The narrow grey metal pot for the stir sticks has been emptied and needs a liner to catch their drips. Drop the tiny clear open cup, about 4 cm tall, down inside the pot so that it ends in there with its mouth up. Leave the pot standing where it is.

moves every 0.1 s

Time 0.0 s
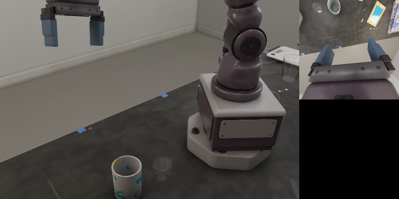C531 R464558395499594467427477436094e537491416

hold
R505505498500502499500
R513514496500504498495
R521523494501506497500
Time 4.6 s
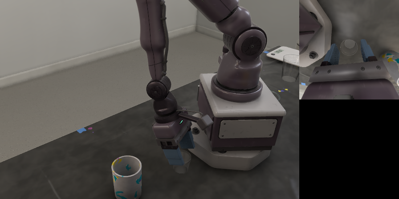C531 R524630389532593482451500413059e507510409

R500510501
R500506500
hold
hold
hold
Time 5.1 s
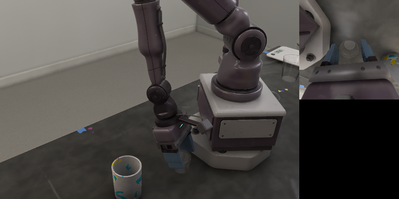C531 R524632389532593482451500413059e504513410

R500500500500500500497
R500500500500500500496
hold
R500500500500500500497
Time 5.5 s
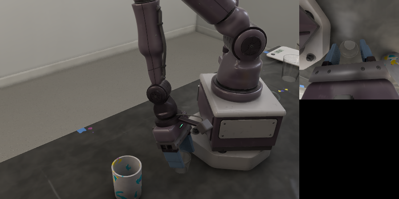C531 R524632389532593482451500413052e504513410

hold
R500500500500500500497
hold
R500499500500500500497
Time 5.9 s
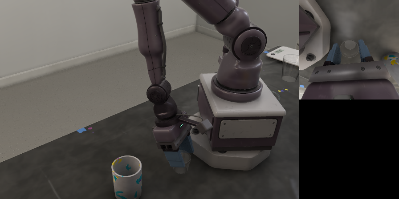C531 R524632389532593482451500413048e504513410

hold
R500500500
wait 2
R498493499
R497485498500502500500
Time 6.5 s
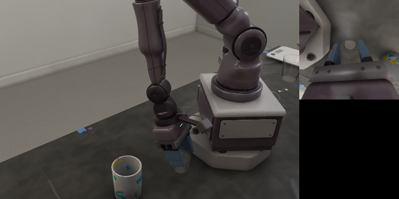C531 R524631389532593482451500413047e505511409

R496479497500508500500
R494474496500513500500
R490470494500516500500
R488468492500517500500
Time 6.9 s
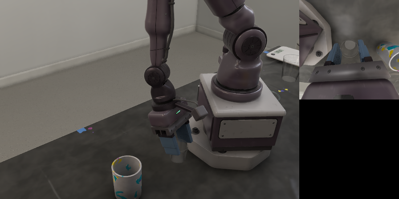C531 R521619387528593476436500423047e518501410

R486469491500518500500
R483471490500518500500
R480474488500517500500
R477477486500517500500
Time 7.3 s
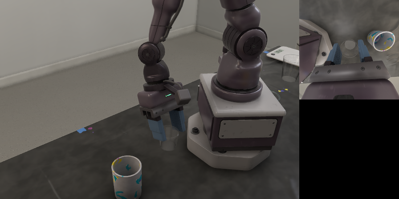C531 R513606383521593470418500443047e532493410

R474482485500518500500
R472487484500518500500
R471493482500517500500
R470499482500517500500
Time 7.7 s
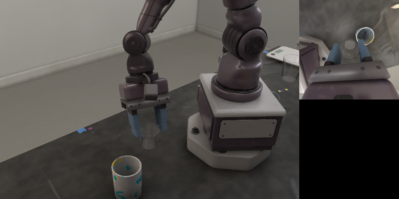C531 R501600375512593466406500467047e534493409

R473506485500516500500
R478511488500514500500
R484512491500508500500
R491510495
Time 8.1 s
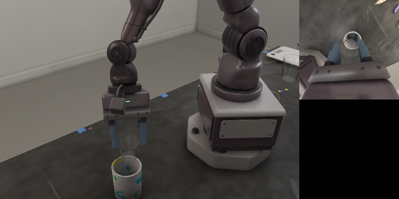C531 R491604370506593464401501486047e526496405

R496506498
hold
hold
hold
R500507499
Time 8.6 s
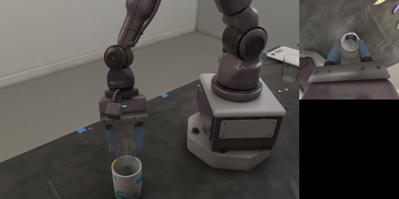C531 R490606369505593464401500486047e525497405

R500515499499501500500
R500519500
R500520500
R500516500500500501500
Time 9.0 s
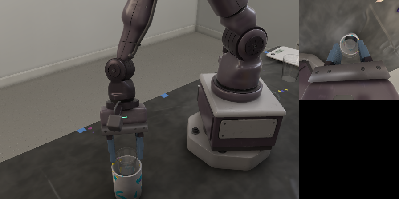C531 R490613369505593463401500487047e518502404

R500510500
R500505500
hold
hold
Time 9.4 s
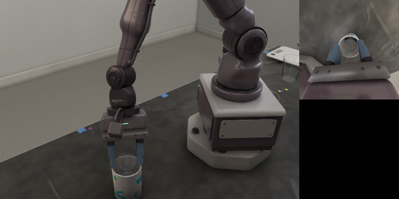C531 R490616369504593463401499487047e515503405

R500500500500500500518
hold
hold
hold
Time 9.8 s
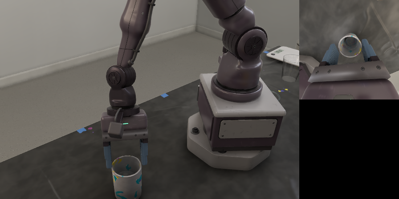C531 R490616369504593463401499487065e515503405

R500498501
R500490501
R500480502
R499470506
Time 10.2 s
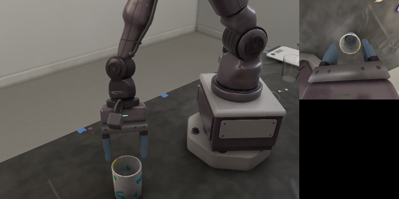C531 R490610370504593463401499487065e519500405

R499463510
R499465512
R499473510
R499486506
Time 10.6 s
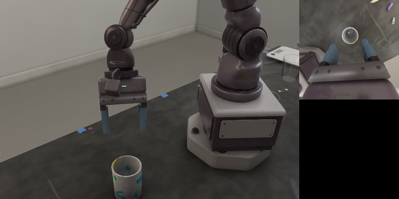C531 R490596374504593463401499487065e532493408

hold
R500500500
hold
hold
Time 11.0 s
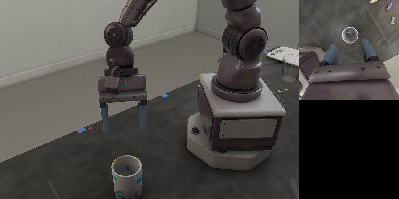C531 R490596374504593463401499487065e533493408

hold
hold
hold
hold
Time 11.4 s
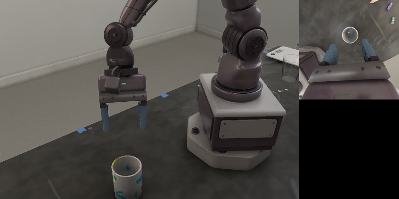C531 R490596374504593463401499487065e533493408

done
